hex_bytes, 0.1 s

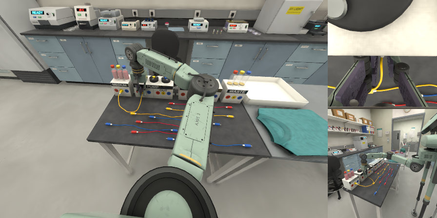R -138 445 554, 0 100 1, 100 0 -9, 13. Base. Head 5 47. Camera 509, 0 73 68, 100 0 0

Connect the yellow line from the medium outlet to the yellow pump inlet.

7FC8008048017F97FBCD6800800800800800
